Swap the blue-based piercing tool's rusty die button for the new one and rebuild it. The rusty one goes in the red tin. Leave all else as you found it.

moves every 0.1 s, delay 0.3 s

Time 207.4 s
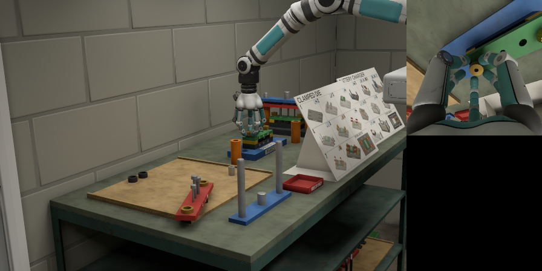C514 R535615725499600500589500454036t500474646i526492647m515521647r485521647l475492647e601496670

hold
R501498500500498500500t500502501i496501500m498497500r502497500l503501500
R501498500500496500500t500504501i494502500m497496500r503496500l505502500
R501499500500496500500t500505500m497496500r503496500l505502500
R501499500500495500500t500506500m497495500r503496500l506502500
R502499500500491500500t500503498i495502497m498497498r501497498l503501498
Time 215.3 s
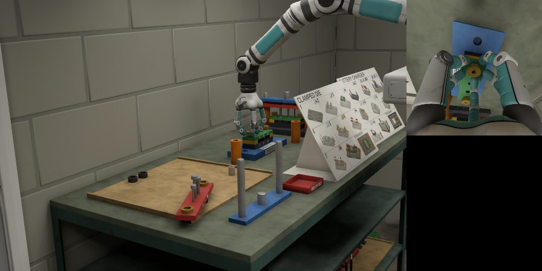C514 R535615725501600500486500599037t500473647i525492647m516521647r484522646l475492647e600496670

R502499500500554500500
R501499500500553500500
R501499499500553500500
R501499499500553500500
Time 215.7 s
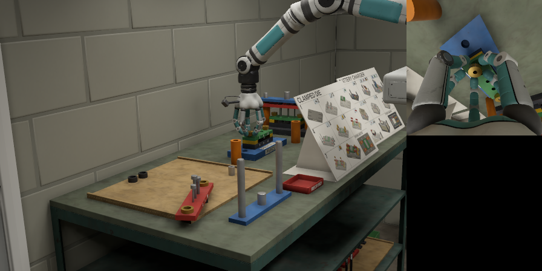C514 R535615725500600500562500578037t500473647i525492647m516521647r484522646l475492647e600496670

R501499500500553501500
R501500500500552501500
R502499500500541500500
R501499500500521500500
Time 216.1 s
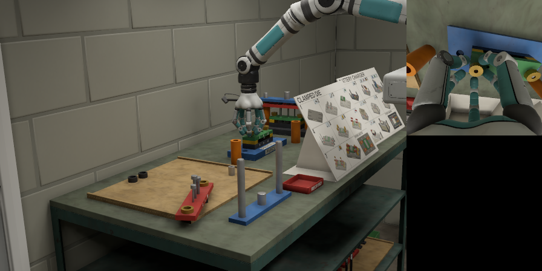C514 R535615725500600499600500510037t500473647i525492647m516521647r484522646l475492647e601496670

R501499500
hold
hold
R501499500500498500500t500503500i496501500m498497500r501498500l503501500
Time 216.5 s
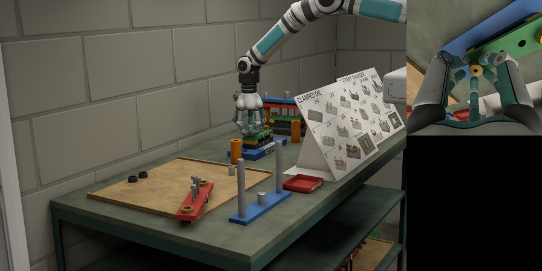C514 R535615725499600500589500454037t500473647i525492647m516521647r484522646l475492647e601496670

R501499500500496500500t500505500i495502500m497496500r503497500l505501500
R502499499500495500500t500505500i494502500m497495500r503497500
R502499499500494500500t500505500i494502500m496495500r503496500l505502500
R501499500500491500500t500504500i499500499m500500499r502496500l504502500
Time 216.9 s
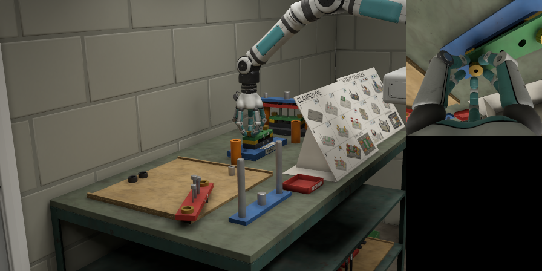C514 R535615725499600500589500454036t500474647i525492647m515521647r484521646l475492647e601496670

R501499500500484500500t500503500r502496500
R501499499500469500500t500504498i489503495m494491495r504495497l507502496
R501499499500454500500t500509495i482506491m489485492r508490493l513504492
R501499499500448500500t500510494i482506491m489484491r509490492l513504492
